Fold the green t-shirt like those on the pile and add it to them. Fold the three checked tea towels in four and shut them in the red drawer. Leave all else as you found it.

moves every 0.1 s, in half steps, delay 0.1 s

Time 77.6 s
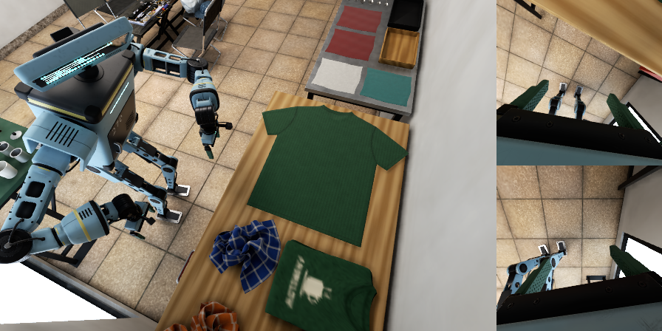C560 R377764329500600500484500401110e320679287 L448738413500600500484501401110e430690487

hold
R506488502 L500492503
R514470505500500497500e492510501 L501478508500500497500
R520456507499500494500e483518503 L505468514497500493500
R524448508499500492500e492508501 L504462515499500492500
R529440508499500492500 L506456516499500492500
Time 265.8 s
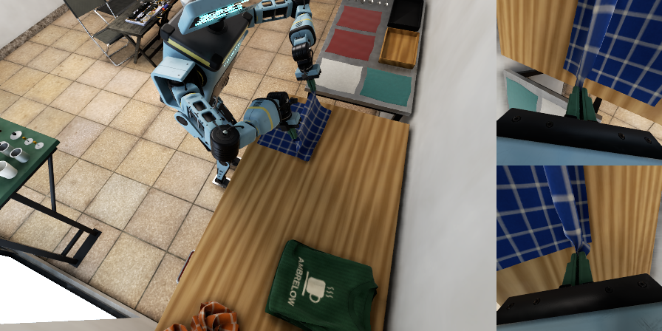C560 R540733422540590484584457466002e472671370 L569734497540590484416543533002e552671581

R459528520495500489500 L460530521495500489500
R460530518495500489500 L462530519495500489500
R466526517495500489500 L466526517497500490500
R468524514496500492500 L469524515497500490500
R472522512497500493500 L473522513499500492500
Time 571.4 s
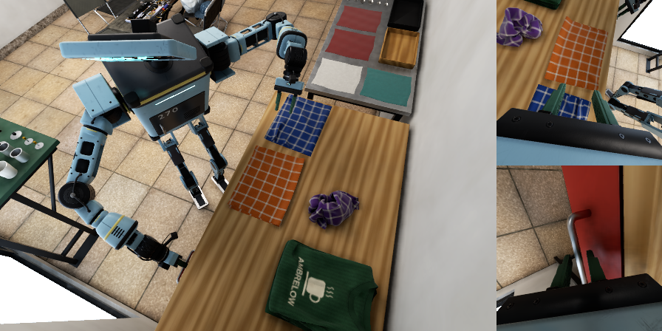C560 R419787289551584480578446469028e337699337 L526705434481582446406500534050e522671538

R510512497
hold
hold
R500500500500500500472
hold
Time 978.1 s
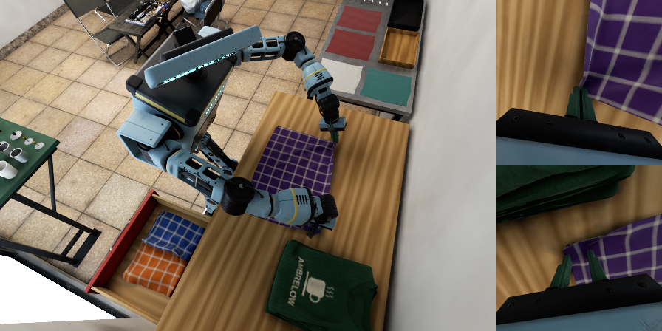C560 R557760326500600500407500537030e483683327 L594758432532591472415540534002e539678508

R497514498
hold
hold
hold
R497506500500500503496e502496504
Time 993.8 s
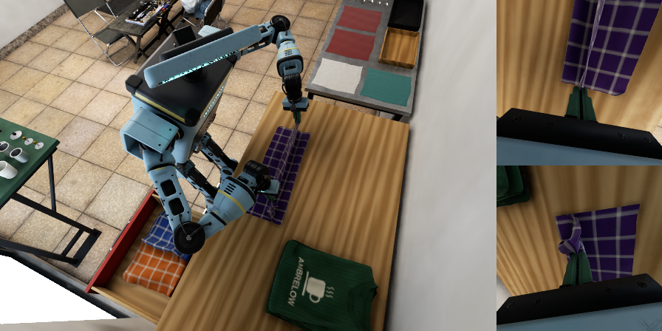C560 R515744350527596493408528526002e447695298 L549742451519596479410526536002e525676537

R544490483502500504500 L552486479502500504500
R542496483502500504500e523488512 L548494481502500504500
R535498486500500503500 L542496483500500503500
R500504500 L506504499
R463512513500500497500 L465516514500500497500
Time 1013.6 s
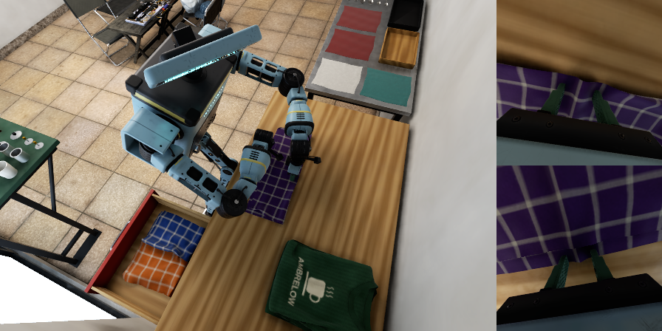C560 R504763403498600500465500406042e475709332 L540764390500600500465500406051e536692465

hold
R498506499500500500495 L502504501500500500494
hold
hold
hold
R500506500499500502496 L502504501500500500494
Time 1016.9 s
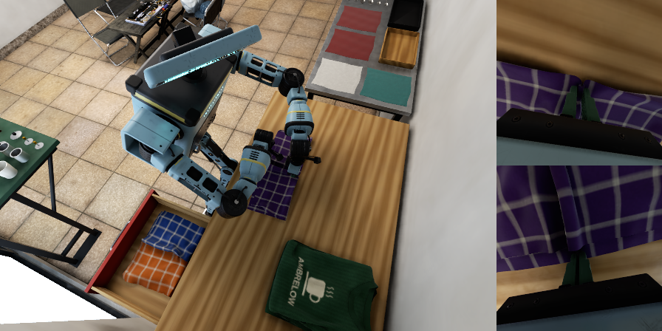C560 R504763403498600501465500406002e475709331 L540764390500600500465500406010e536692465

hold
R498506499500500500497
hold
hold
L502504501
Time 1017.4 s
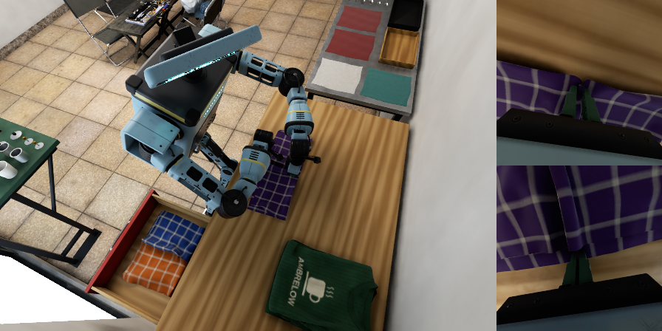C560 R504763402499600501465500406002e475709331 L540764390500600500465500406011e536692465

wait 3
R500500500 L500496500
R500492500 L499488502
R500486500 L499482502
R499484502 L499480502
R500480500e508484499 L500478500
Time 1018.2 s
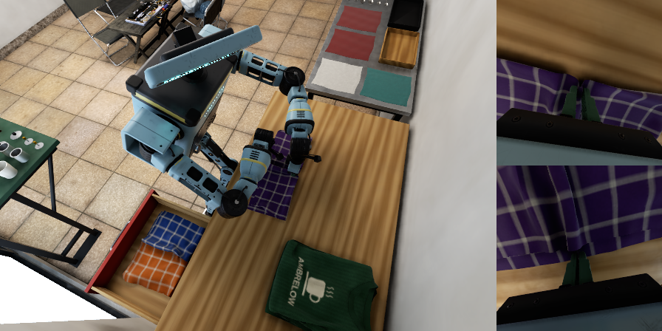C560 R504761402498600501465500406002e475709331 L540761390500600500465500406011e536691466

R500476500 L500476500
R500474500 L500474500
R500476500 L500474500e504480501
R500474500 L499474502
R500478500 L499476502
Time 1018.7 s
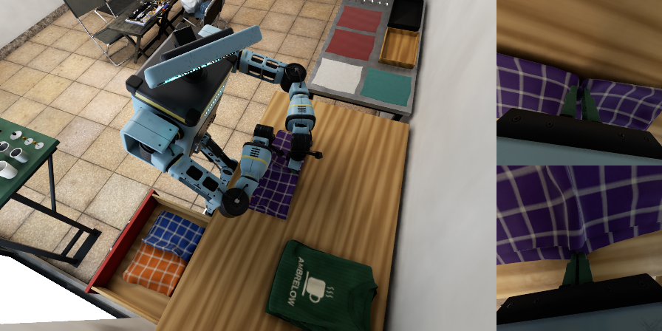C560 R504754402498600501465500406002e477705331 L540754390500600500465500406011e537687466

R500486500 L500486500
hold
hold
L498500499
R500500500 L498498499
R500486500 L500484500
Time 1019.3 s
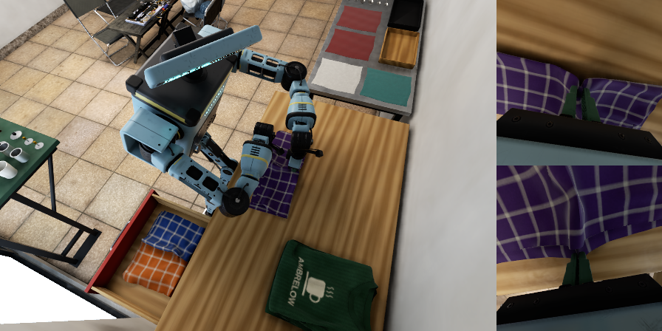C560 R504752402498600501465500406002e478704331 L540751390500600500465500406011e538685466

R500468500 L500468500
R502460501 L500460500
R500460500499500502500 L500460500
R500460500e514464498 L500460500
R500458500e515448493 L499458502
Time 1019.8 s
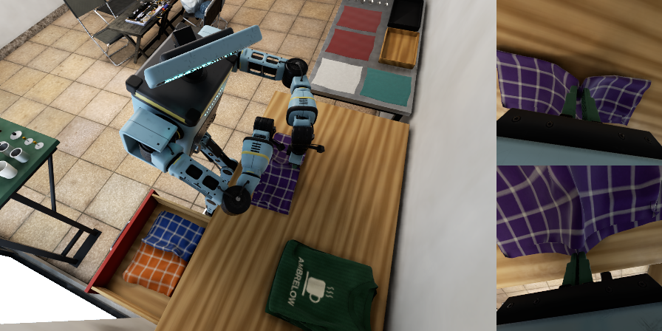C560 R504743402498600501465500406002e479700331 L540742390500600500465500406011e539681467

R500458500e512456494 L500458500
R500460500e511458495 L500460500
R500462500e512452494 L500460500
R501460498e508456496 L500458500
R500460497 L499460502
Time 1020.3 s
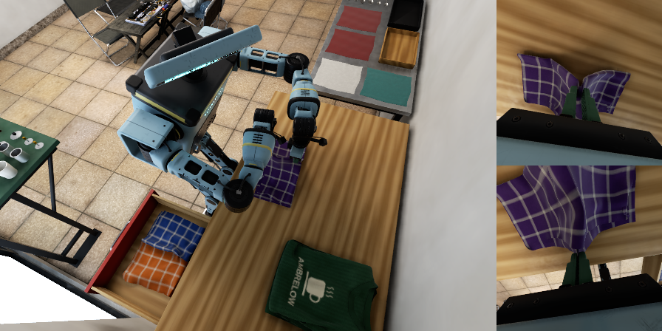C560 R505731402498600500465500406002e483687329 L540731390500600500465500406011e539675467

R500458500 L500458500
R500460500e506464499 L500460500
R500458500e505448496 L498458499
R500460500e504454498 L500460500
R500460500 L500460500
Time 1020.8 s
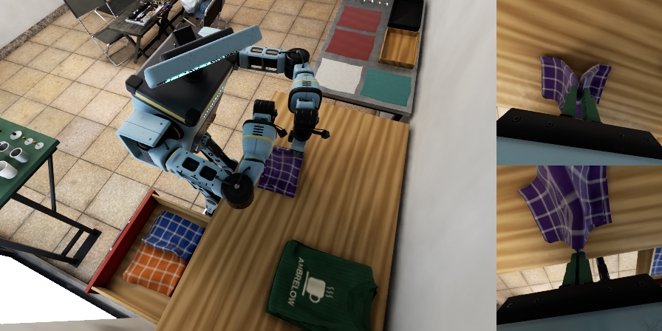C560 R504719402498600500465500406002e485677329 L540719390500600500465500406011e539670467

R500460500 L500460500e498472499
R500458500e500462500 L500458500
R500458500e497446498 L498460499
R500460500e497456500 L500460500
R501460498 L499458502
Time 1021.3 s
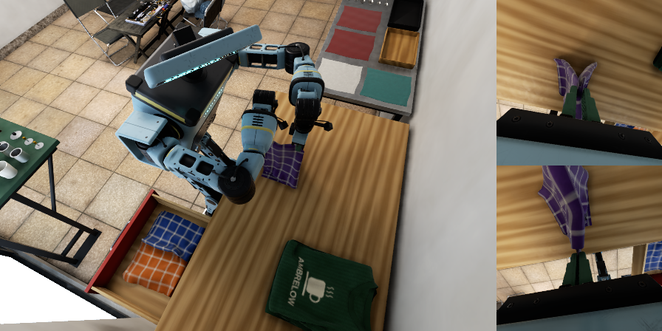C560 R504708402498600501465500406002e485666329 L540708390500600500465500406011e539663467

R502460501 L500460500
R500460500 L500460500
R500460500e496464502 L500460500
R500460500e492450501 L500458500
R500460500e490452500 L497460500
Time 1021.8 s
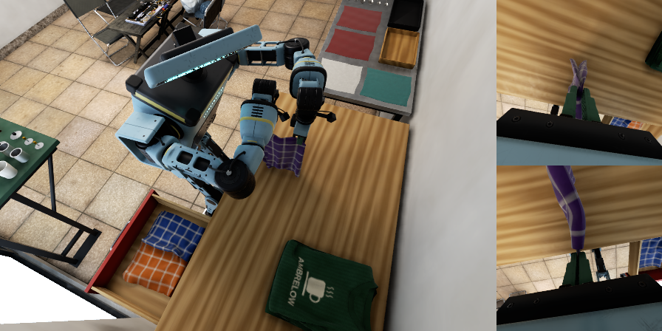C560 R505697402498600501465500406002e484658330 L540697390500600500465500406011e538657466

R500474500e496476505 L500474500
L500494500
hold
hold
hold
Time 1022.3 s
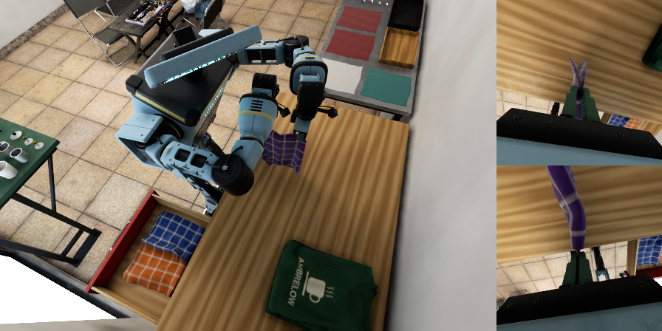C560 R505692402498600501465500406002e483652330 L540692390500600500465500406011e537654465

hold
hold
hold
hold
hold
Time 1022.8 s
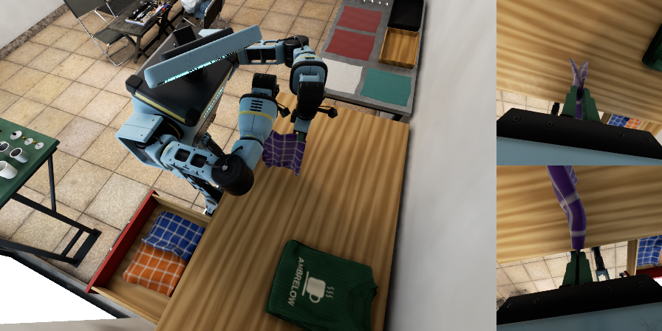C560 R504692402498600501465500406002e483652330 L540692390500600500465500406011e537654465

hold
hold
B500500499
B500500495
B500500487
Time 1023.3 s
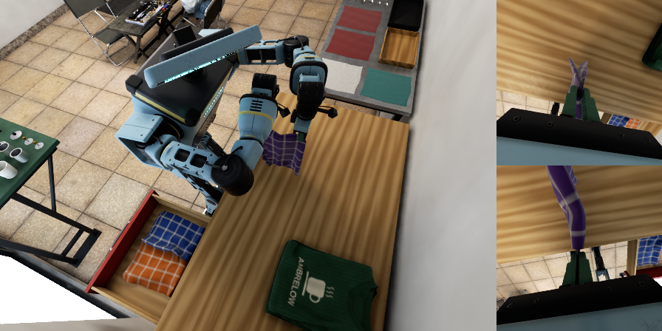C560 R504692402498600501465500406002e483652330 L539692390500600500465500406011e537654465

B500499479
B499499472
B499499465
B500499458
B500498453
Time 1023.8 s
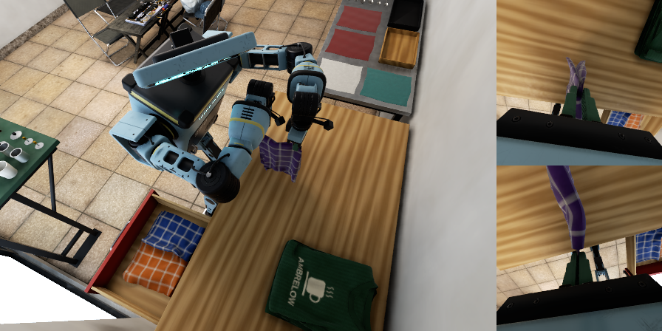C560 R500692394498600501456500410002e473652325 L534692378500600500456500410011e539654454

B499498446
B499498441
B499498435
B499498431
B499498427
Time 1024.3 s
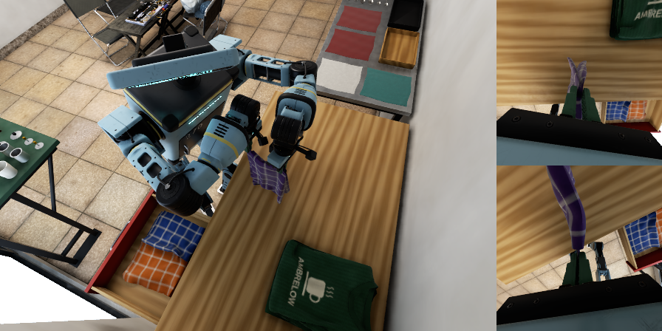C560 R488692376498600501437500423002e448652316 L518692353500600500437500423011e540654428

B499498425
B499498421
B498498421
B498497419
B499497418
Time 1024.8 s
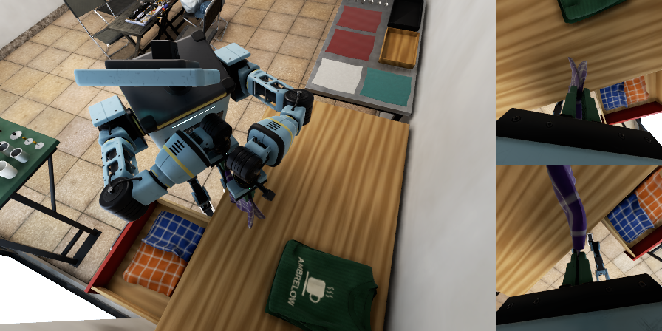C560 R467692359499600502417500445002e411652313 L488692328500600500417500445011e532654393

B499498418
B499498420
B499498422
B499498424
B499498426
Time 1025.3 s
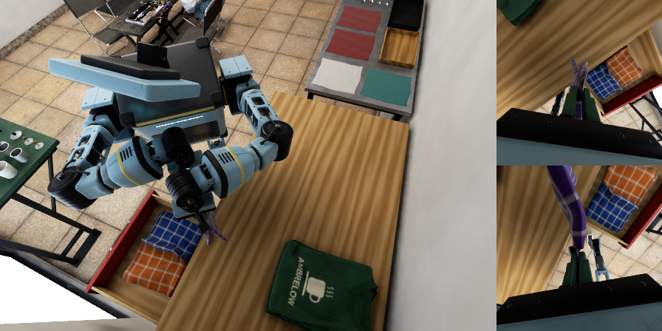C560 R441692348500600502404500473002e373652321 L451692312500600500404500473011e513654360

B499498430
B499498434
B499498438
B499498444
B499498449
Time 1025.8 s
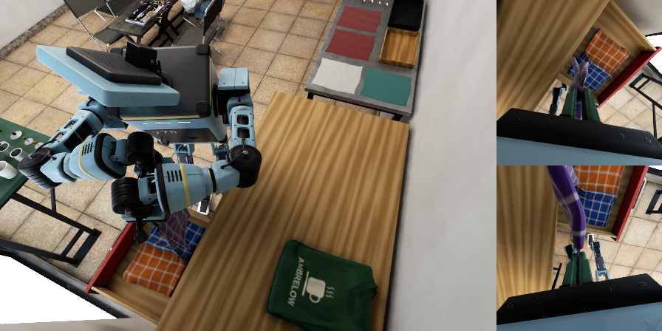C560 R417692345500600502400500499002e344652338 L418692308500600500400500499011e490654338

B499499455
B500499462
B500499470
B500499476
B500499483
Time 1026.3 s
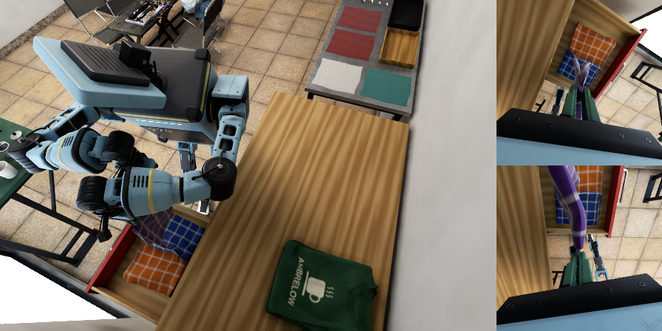C560 R403692346500600502401500514002e329652351 L399692309500600500401500514011e473654328

B500500491
hold
hold
hold
hold
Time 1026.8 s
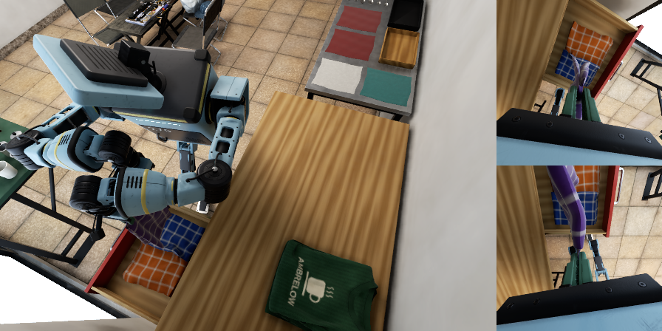C560 R402692347500600502401500516002e326652354 L396692310500600500401500516011e469654326

hold
hold
hold
hold
hold
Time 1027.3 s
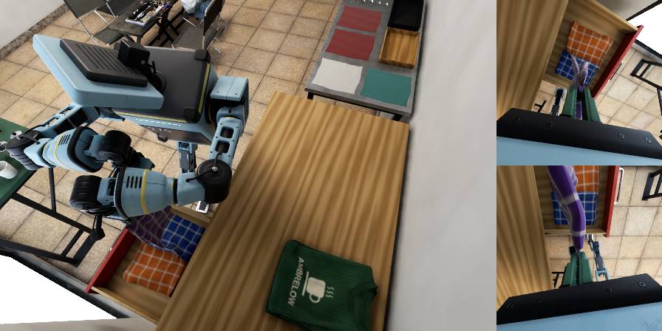C560 R401692347500600502401500516002e326652354 L396692310500600500401500516011e469654326

hold
hold
hold
hold
hold
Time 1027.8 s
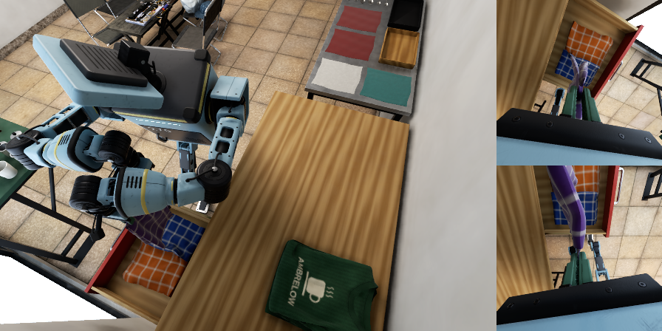C560 R401692347500600502401500516002e326652354 L396692310500600500401500516011e469654327

hold
hold
hold
hold
hold
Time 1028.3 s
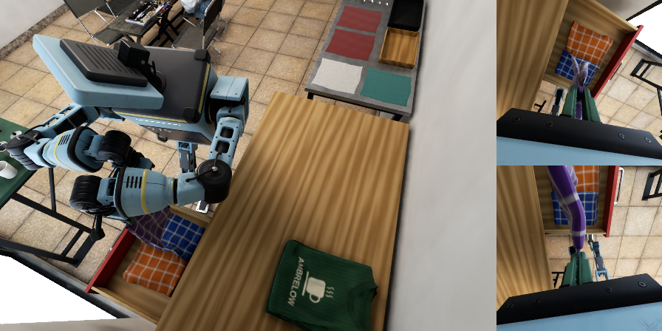C560 R401692347500600502401500516002e326652354 L396692310500600500401500516011e469654327

hold
R491504491499496502500 L500504490502494501500
R484508484499490502500 L501508481500490503500
R481510479500486503500 L500512476500486503500
R478512476500484503500 L500512476500484503500
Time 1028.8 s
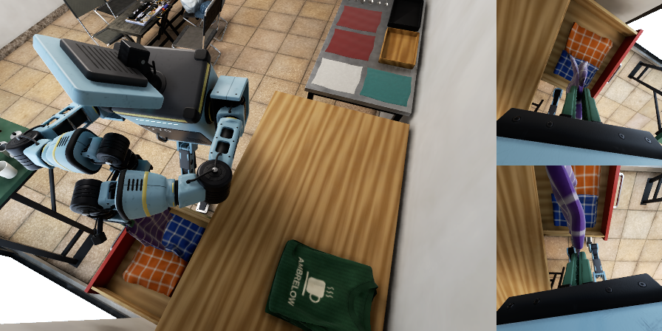C560 R399694344499600502401499511002e325653354 L396693307499600500401499511011e469655326

R476512475500482503500e486500505 L500514476500482503500
R475514472499480504500e486482509 L500514473500480503500
R475514470499478504500e487488508 L501514471500480503500
R473514468500478503500 L501514471498480503500
R470516466500478503500 L499518470498478503500
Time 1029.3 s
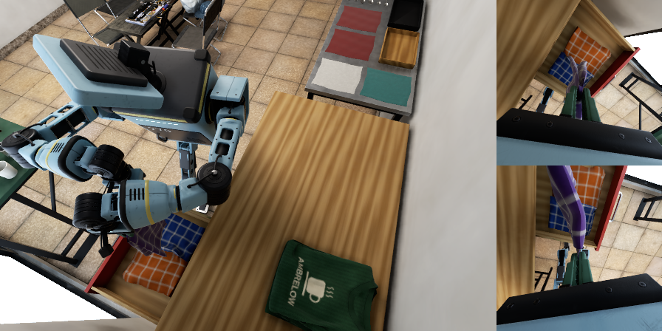C560 R392697337496600501400496492002e321652356 L396697300496600500400496493011e469657326

R470516463499478504500 L499516470499476504500
R470518463499476504500 L499516470499476504500
R471518462498474503500 L502516470499476504500
R469518461498474503500 L499518470499476504500
R469518461499476504500 L499518470498476503500
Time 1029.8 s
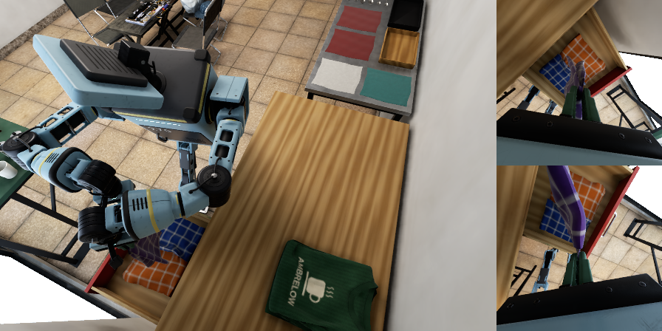C560 R384702327493600499405493469002e318656356 L396702292493600498405492471011e469660326

R469518458498474506500 L498518472498474503500
R470518456496474505500 L498518472498474503500
R470518456498474503500 L498518472498476503500
R470518453498474503500 L498518472498476503500
R471518455498474503500 L499518474498474503500e493502500
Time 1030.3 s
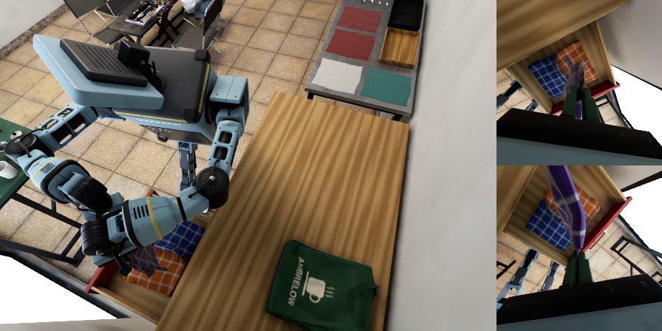C560 R375707315489599496416489447002e316660357 L396707283491599494415489449011e467663325

R473518456498474503500 L498518476496474505500
R473516456496476502500 L498516476496476505500
R474518454496476502500e496502502 L498518476498476503500
R474518454496476502500 L495516476498476503500
R476514455496476502500 L494516478498478503500
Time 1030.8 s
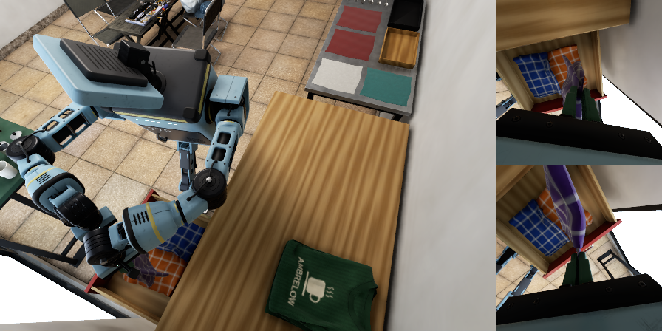C560 R368712302489599491431485429002e315662357 L395712277489599489430485430011e465665326

R479516458498476503500 L494516481497478500500
R480516459498478503500 L496516482497478500500
R480514459496480502500 L496516482496480502500
R482514460496480502500 L494514484498482503500
R484514464496480502500 L494512484498482503500
